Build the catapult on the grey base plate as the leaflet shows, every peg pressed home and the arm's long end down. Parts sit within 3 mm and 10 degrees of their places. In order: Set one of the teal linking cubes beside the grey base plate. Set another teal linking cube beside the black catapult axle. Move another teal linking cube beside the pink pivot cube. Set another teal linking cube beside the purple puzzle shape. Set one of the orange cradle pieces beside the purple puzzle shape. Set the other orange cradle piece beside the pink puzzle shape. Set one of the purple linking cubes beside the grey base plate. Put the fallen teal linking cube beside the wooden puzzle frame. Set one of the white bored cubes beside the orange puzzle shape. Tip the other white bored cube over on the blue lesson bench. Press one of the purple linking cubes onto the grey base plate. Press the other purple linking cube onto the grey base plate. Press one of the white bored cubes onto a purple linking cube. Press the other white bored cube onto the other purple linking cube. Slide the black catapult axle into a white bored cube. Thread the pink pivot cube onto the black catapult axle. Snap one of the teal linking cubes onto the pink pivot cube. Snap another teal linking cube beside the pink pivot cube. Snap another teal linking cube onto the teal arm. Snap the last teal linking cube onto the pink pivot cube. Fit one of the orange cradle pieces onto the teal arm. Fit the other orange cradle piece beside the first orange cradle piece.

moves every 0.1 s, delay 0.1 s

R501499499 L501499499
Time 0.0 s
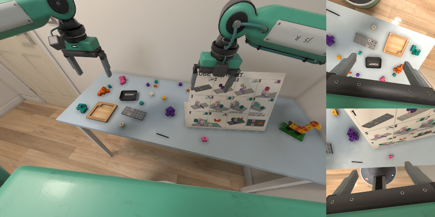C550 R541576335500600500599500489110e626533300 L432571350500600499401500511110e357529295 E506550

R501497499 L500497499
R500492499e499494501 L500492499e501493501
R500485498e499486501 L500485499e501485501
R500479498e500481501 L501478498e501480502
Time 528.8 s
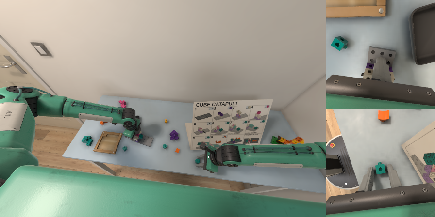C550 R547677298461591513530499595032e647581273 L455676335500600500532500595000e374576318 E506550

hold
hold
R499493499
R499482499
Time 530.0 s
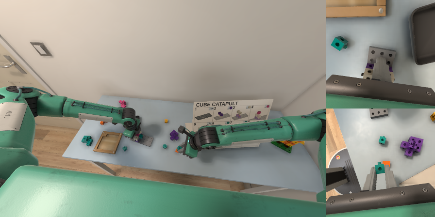C550 R518658311461591513531500595019e630580296 L455676334500600500532500595000e375576318 E506550

R445498522e449509535
R445502522500501501500e448508531
R446506523e449511525
R448511521500501501500e451515519
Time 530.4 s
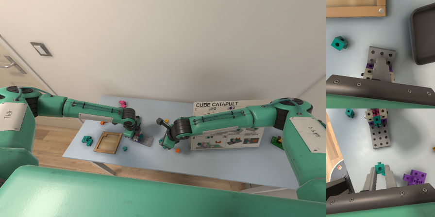C550 R494659321460591513532501595019e608584312 L455676334500600500532500595000e375576318 E506550

R456515518501501501500e457515513
R468518514e467514507
R478517510e475513503
R484515507501500500500e481509502
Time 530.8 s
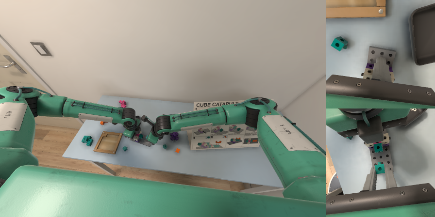C550 R476666328460591514533500594019e589590318 L455676334500600500532500595000e375576317 E506550

R490509504
R496503501
hold
hold
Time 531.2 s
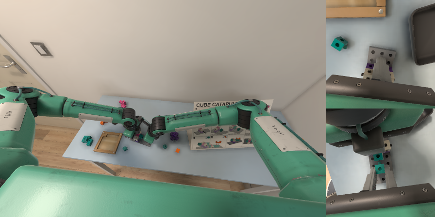C550 R472669330460590514533500594019e583593319 L455676334500600500532500595000e375576318 E506550

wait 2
R502500499
R503500498
hold
R501499499
hold
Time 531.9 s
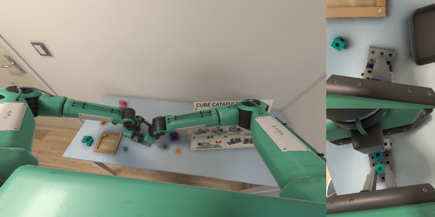C550 R473670330460591514533500594019e584593319 L455676334500600500532500595000e375576317 E506550

hold
R500500500501501499500
R499500500
R498500500
R498500500
hold
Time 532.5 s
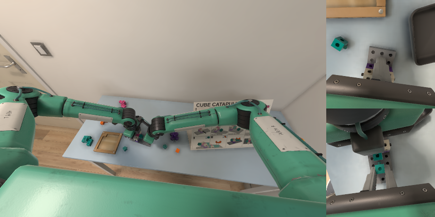C550 R472670331461591515534498594019e582593319 L455676334500600500532500595000e375576318 E506550

R500499499
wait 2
R500499499500500500506
hold
R499499499
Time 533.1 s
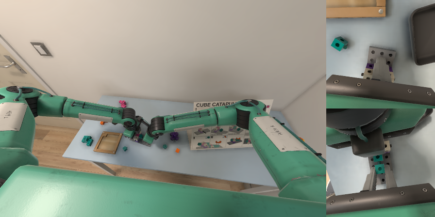C550 R472670331461591515534499594019e582593319 L455676334500600500532500595000e375576317 E506550

hold
R500499499
R500498500
hold
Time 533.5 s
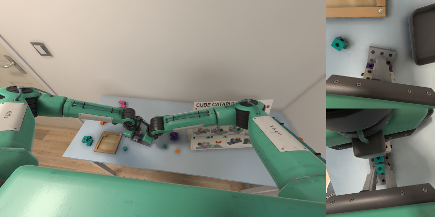C550 R471670331461591515534499594019e581593319 L455676334500600500532500595000e375576318 E506550

R500499499
R500499499500500501500
hold
R500499500
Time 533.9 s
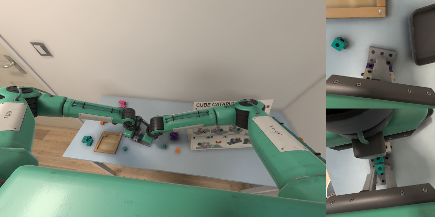C550 R471670331461591515534499594019e581593319 L455676334500600500532500595000e375576317 E506550

hold
hold
R498499500500500500490
R497499500500500499500
R496499501
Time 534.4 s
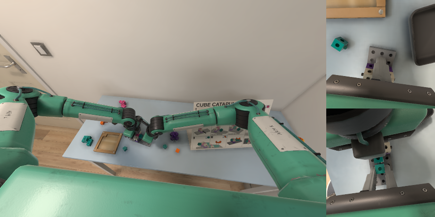C550 R471670331461591515533499594019e581593319 L455676335500600500532500595000e375576318 E506550

R495499501
R494499501
R493499501
R492499501
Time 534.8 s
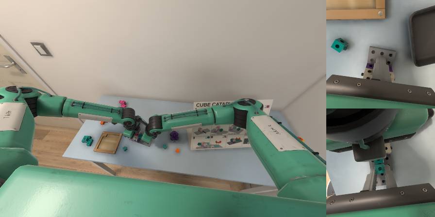C550 R470670331462591514533499594019e579593320 L454676335499600500532500595000e375576317 E506550

R492499501
hold
hold
R497500500
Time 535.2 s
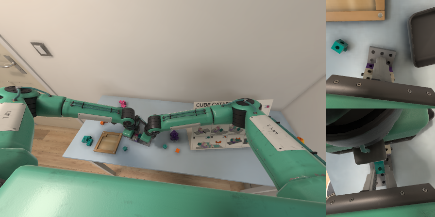C550 R469670332463592514533499594019e578593320 L454676335499600500532500595000e374576317 E506550

R500500499
R502499498
R503499498
hold
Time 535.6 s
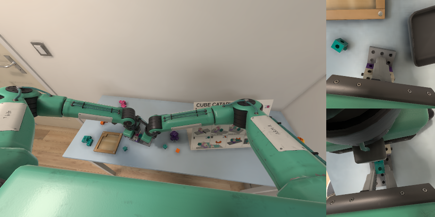C550 R470670331462591515533499594019e579593319 L455676335499600500532500595000e375576317 E506550

hold
hold
R500499499500500500513
R501497499
R504488498
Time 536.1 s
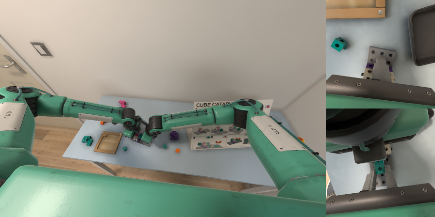C550 R470670331462591514533499594031e580593319 L455676334500600500532500595000e375576317 E506550

R508476496
R509461496502497499500e511475506
R507450496504494499500e509464509
R507444496506490498500e510460508
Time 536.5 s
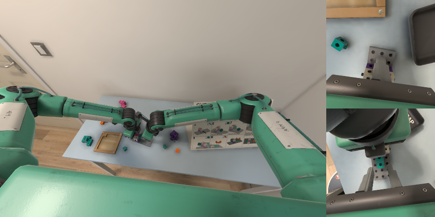C550 R472660330462591515532498595032e583587321 L455676334500600500532500595000e375576317 E506550

R507441496507486498500e510457506
R509440495509482497500e511453504
R511441493512479496500e510450502
R513446493514475495500
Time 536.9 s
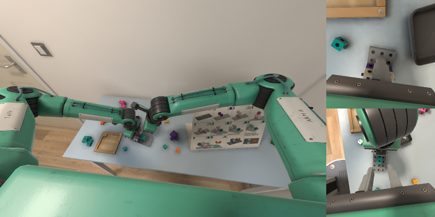C550 R475635329462591517512486598032e587568324 L455677334500600500532500595000e375576317 E506550

R514453492515471494500
R515461492516470494500
R515472492517470493500
R515481492517471493500
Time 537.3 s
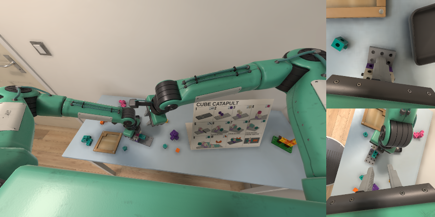C550 R482611326461589522465463586032e593548322 L455675334500600500532500595000e375576317 E506550

R515488492517471492500e512479493
R516495493517470492500e512481492
R515501493517470492500
R515508492517471491500
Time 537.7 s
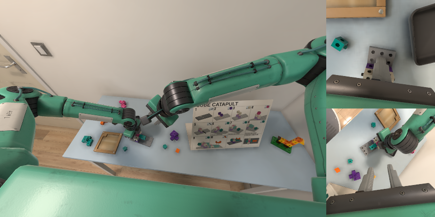C550 R488608323461588528428452550032e598539319 L455676334500600500532500595000e375576318 E506550

R515513492517472490500
R515519492517472490500
R515525492517471490500
R516533492517472490500
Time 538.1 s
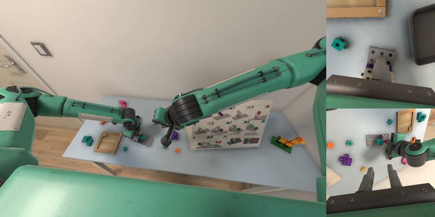C550 R494615320460586533409458501032e602537317 L455676334500600500532500595000e375576318 E506550

R516540492517472489500
R515548493516474489500
R513554493515475490500
R511557493513479491500
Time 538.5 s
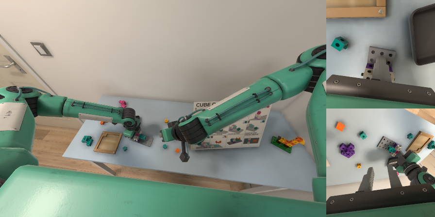C550 R500631318460584537412475460032e602543318 L455676334500600500532500595000e375576318 E506550

R510557495511483492500
R507553496509487494500e498543502
R505546497507490495500e509552494
R505536497505493497500e513548489
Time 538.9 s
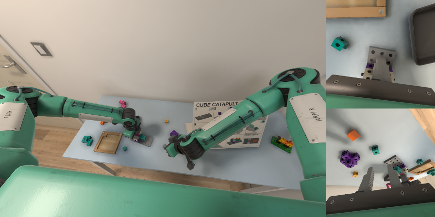C550 R504659315460582540426496433032e600561320 L455676334500600500532500595000e375576317 E506550

R504525498503496498500e507531492
R502512499
R500503500
hold
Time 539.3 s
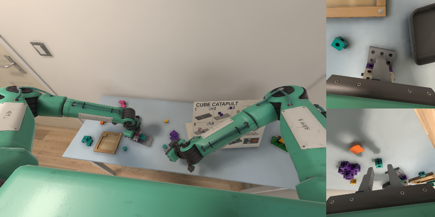C550 R505668315460582541430501429032e603575317 L455676334500600500532500595000e375576318 E506550

hold
hold
R498508505500501501500
R495517511501501501500
R494519511501501501500
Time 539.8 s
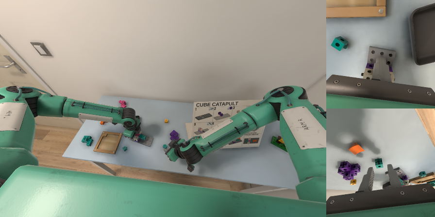C550 R505669316460582541429500429032e603576317 L455676334500600500532500595000e375576318 E506550

R494515508
R496508504
R499502501
hold
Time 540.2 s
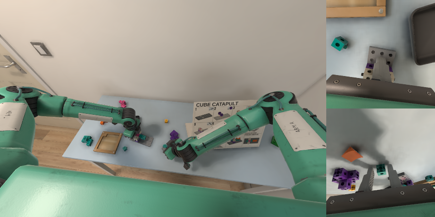C550 R503676320459581542429500430032e600581317 L455676334500600500532500595000e375576318 E506550

hold
R501499499500500500468
hold
hold
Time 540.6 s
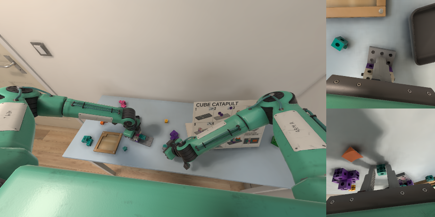C550 R503676320459581542429500430019e600581317 L455676334500600500532500595000e375576318 E506550

hold
R500493499
R500480499500501500500
R499465499496507503500
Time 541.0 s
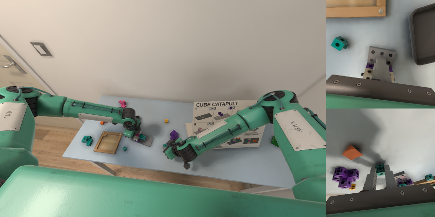C550 R502674320459581542428500430019e600581317 L455676334500600500532500595000e375576318 E506550

R498453500491516509500
R497450501487523513500
R497454501485527514500
R496460501484529515500
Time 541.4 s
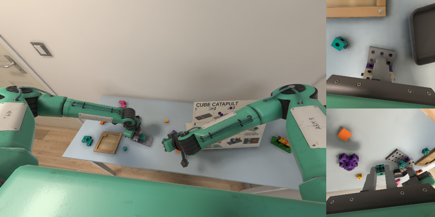C550 R501654320459582540414480453019e606573316 L455676334500600500532500595000e375576318 E506550

R495467500483529515500
R495472501483529515500
R496476501484529515500
R496479501484529515500
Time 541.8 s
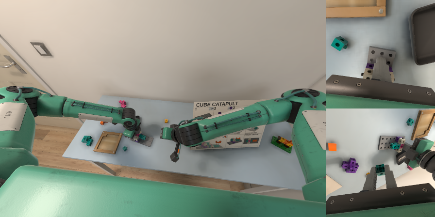C550 R499641321458582538411454502019e611574313 L455676334500600500532500595000e375576318 E506550

R496481501483529514500
R496483501483528514500
R495485500483528514500
R495487500483529514500e499516496
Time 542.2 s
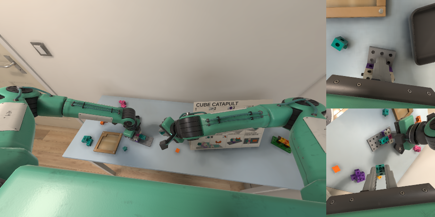C550 R497633322456582536435443550019e613582310 L455676334500600500532500595000e375576318 E506550

R496489501483529513500
R496490501482529513500
R496492500482529513500
R496493501483529513500
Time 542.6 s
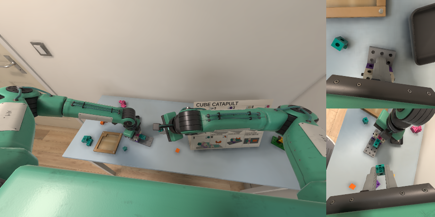C550 R495628322455583534476453585019e612589308 L455676334500600500532500595000e375576318 E506550

R496494501482530513500
R495495500482529513500
R495496500482529512500
R496498501482529512500
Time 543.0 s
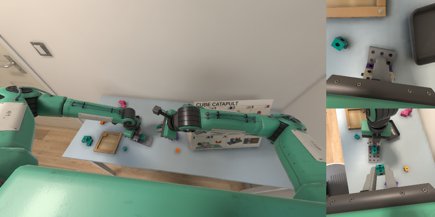C550 R493626323454583532525478594019e609599305 L455676334500600500532500595000e375576318 E506550

R496499501482529512500
R496499500482529512500
R496500501482529512500e490520491
R496501501481529511500
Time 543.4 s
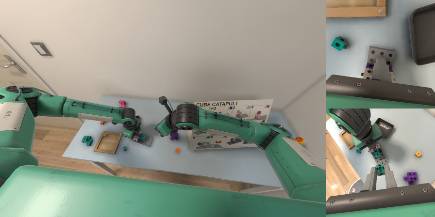C550 R491626323452583530565510576019e605609301 L455676334500600500532500595000e375576318 E506550

R496502501481529511500
R496504500481529511500
R496505500481530511500
R496506501481530511500
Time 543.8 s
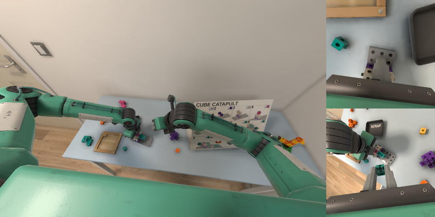C550 R489627324451583527586539534019e600619297 L455676334500600500532500595000e375576318 E506550

R496507501481529511500
R496508501481529510500
R496509501481529510500
R496510501481529510500
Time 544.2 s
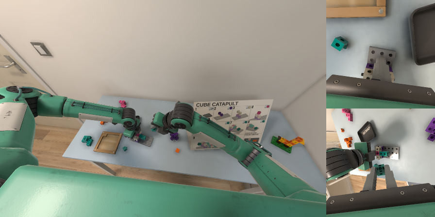C550 R487631325450583525581555481019e593630290 L455676334500600500532500595000e375576318 E506550

R496512500481529510500e483520480
R497514500480529509500e483520479
R496516501480529509500e481520477
R496518501480530509500
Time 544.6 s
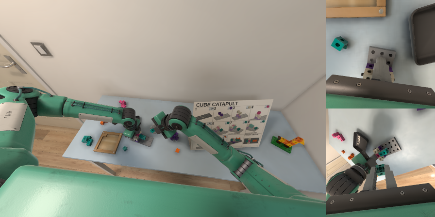C550 R485637326449583523554552433019e585639280 L455676335500600500532500595000e375576318 E506550

R496520501480530509500
R497523500481529509500
R497527500480529508500
R496530501480528508500
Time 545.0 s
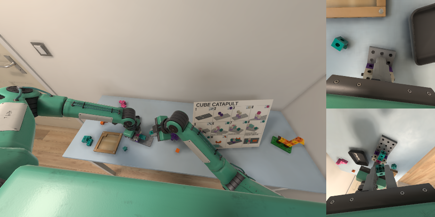C550 R483647326447582521511531406019e576649267 L455676335500600500532500595000e375576318 E506550

R497534501482527507500e481513470
R497534501485523506500e485509474
R496530501489517504500
R494525502493510502500
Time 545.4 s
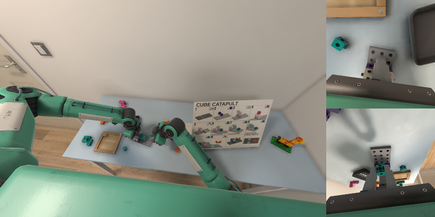C550 R481662327447582519472505404019e568654254 L455676335500600500532500595000e375576318 E506550

R489518504498504500500
R490510505
R495503502
hold
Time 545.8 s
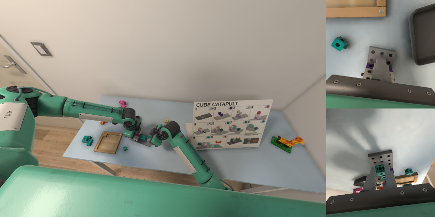C550 R477669329448583519467501406019e563655251 L455676335500600500532500595000e375576318 E506550

R501499499
hold
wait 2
R499500497500500502500
R497501496500499504500
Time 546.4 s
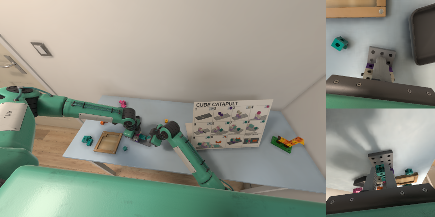C550 R477669329447583520467501406019e563655251 L455676335500600500532500595000e375576318 E506550

R497501497
R497500499
R498499500
hold
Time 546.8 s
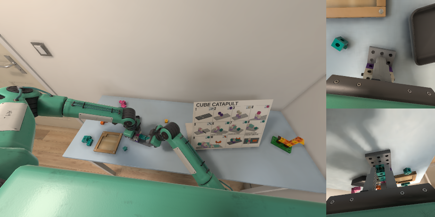C550 R476669328445581519468500405019e562656250 L455676335500600500532500595000e375576318 E506550

hold
hold
R501500499501500499506
R500500499501500498500
R500499500500500498500
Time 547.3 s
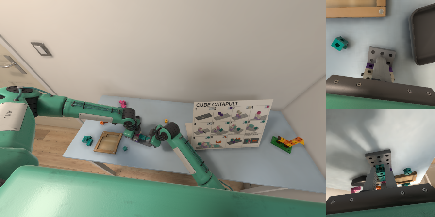C550 R476669328445581519468501405019e562656250 L455676335500600500532500595000e375576318 E506550

R500499500
R500499499
R500498499
hold
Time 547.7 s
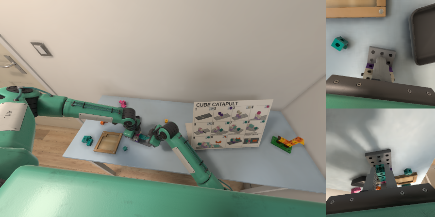C550 R475669328447582519468501405019e561655251 L455676335500600500532500595000e375576318 E506550

R500499500
hold
R500500499
hold
hold
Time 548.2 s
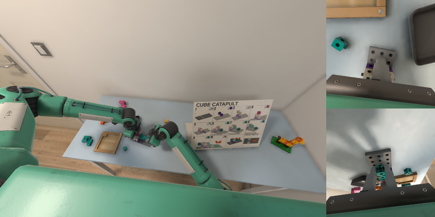C550 R475669328446582519468501405019e561655251 L455676335500600500532500595000e375576318 E506550

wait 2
R498499500500500500490
R497499501
R496499501
R495499501
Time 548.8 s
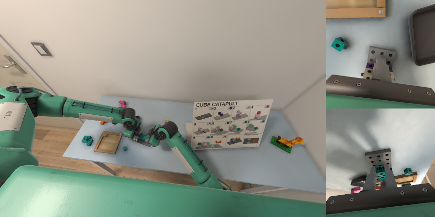C550 R475669329447583519468501405019e561655251 L455676335500600500532500595000e375576318 E506550

R494499501
R493499501
R492499502
R492500502
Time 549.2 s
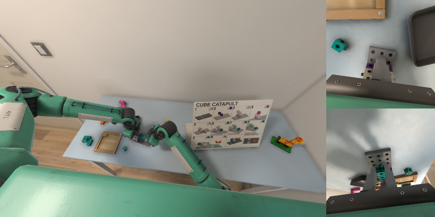C550 R474669329447583519468501405019e560655252 L454676335499600500532500595000e375576318 E506550

hold
hold
R497499500e501499503
R500499499
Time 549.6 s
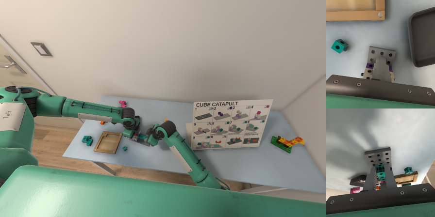C550 R473669329447583519468501405019e559655253 L454676335499600500532500595000e374576318 E506550

R502499498
R503499498
hold
hold
